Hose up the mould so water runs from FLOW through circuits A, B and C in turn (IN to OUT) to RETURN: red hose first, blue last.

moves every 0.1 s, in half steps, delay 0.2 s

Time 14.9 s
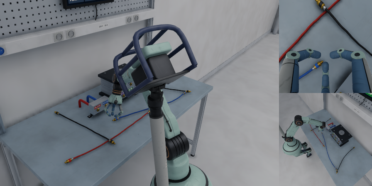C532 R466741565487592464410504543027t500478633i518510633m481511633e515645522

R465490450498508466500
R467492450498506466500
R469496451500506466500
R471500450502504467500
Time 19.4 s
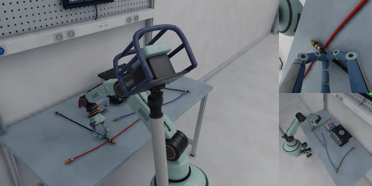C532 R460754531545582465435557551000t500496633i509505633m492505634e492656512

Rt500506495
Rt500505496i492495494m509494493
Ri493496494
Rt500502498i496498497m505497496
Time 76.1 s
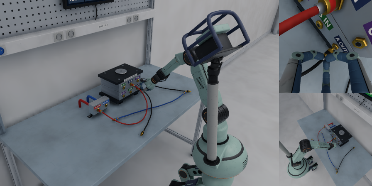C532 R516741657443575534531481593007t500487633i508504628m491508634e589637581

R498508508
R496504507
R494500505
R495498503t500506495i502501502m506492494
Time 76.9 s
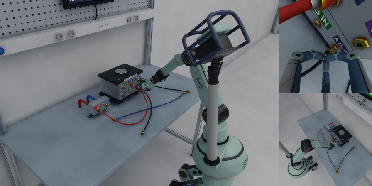C532 R515743659443575534531481593007t500487633i508504628m490507634e588639583

R494498505501500502500t500512492i496498498m513489488
R489498509503500503500i493496495m515489487
R483498514503500503500t500513492m516489487
R481498515
R478498518501500502500
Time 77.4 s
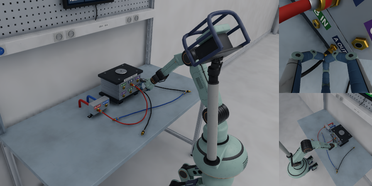C532 R515743659442574535531481593004t500487633i505502627m490507633e588639584

R473500521
R470502524
R469504526i499500501
R467504526
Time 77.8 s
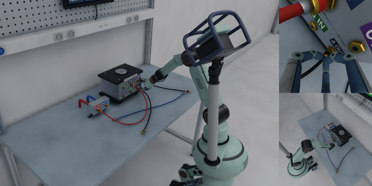C532 R513742661441573535531481593002t500487633i501500624m490507633e587640585

R473506521
R484504512
R498502501
R508500494
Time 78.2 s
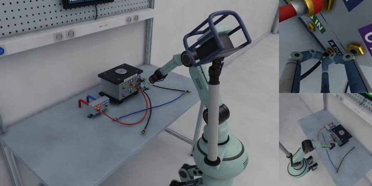C532 R512742662441573535531480593005t500484634i499500622m487506634e586641586

R514498489
R513498491i499498499m518488484
Ri496497497m517487484
Rt500514490i496497499m518487484
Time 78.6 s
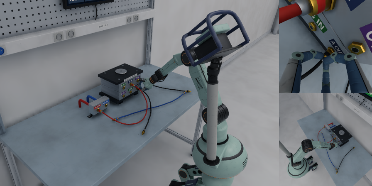C532 R513743661441573535531480593004t500486635i502502625m490509636e587640584

hold
R502498499
hold
Rm517487485
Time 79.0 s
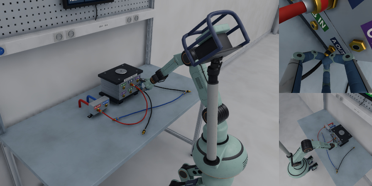C532 R514742660441573535531480593000t500489634i499500624m492509635e588639584

Rt500507493i505503503m509491490
Rt500496497i514508507m497498496
Rt500491498i519510508m491502497
Rt500490499i517509507m489502498
Ri509505503
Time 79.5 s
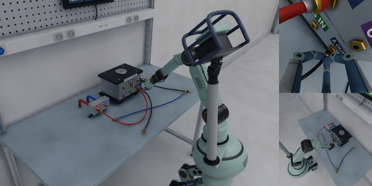C532 R514742660441573535531480593002t500487633i502502625m492509634e588639584

Rt500498500m496501501
hold
R501500498
R503498497
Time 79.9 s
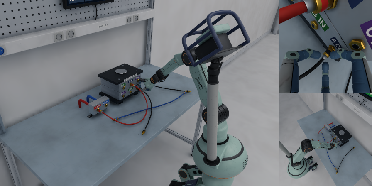C532 R514742660441573535531480593026t500478632i518510632m481511632e588639584

R508492494
R521476485
R531458474502498501500
R535444460504488501500
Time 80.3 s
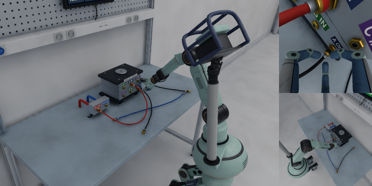C532 R516741659441573535531480593026t500479632i518510632m481511633e589639583

R529440452504476501500
R520446448502468501500
R510454447502464499500
R504462445504462499500
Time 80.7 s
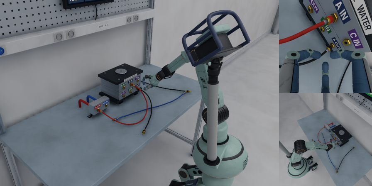C532 R522729650437571530520478595026t500479632i518510632m481511633e596631574

R503468440504462499500
R504474437502462499500
R503482436502462499500
R502492438503462497500
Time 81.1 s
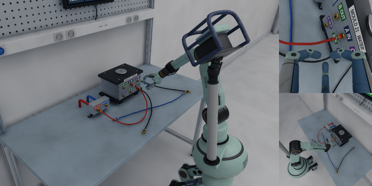C532 R523721637431571514494474596026t500479632i518510632m481510633e602627567

R502502438504462495500
R503510436504462495500
R502512438504462495500
R501514440503462497500
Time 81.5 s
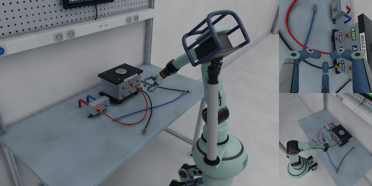C532 R524720623432573497466472590026t500479632i518510632m481510633e604625563

R502518438503462497500
R502520438503462497500
R502520438503464497500
R502520438503462497500
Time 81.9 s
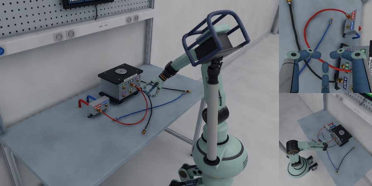C532 R525724609437575481442471576026t500479632i518510632m481510633e603625562

R502520438503462497500
R502520438505462497500
R502520438505462497500
R502520438503462497500
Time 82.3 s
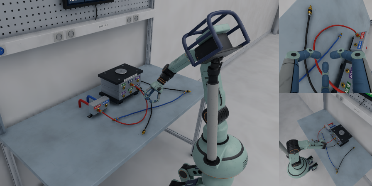C532 R525728595446577467423470556026t500479632i518510632m481510633e602626562

R501520440503464497500
R501522440502464499500
R500524437502462499500
R499526435502462499500
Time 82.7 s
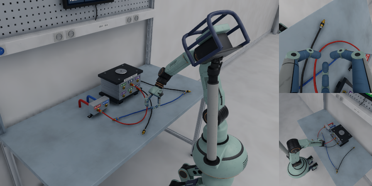C532 R526733581458580456410470532026t500479632i518510632m481510633e600626562

R498530437502464499500
R496536436502464501500
R494540444500466500500
R492540456501474498500
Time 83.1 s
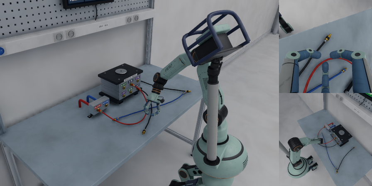C532 R526739567473581448405470504026t500479632i518510632m481510633e595628563

R492534470502482499500
R496518486
R501506496500498500500
R502500501
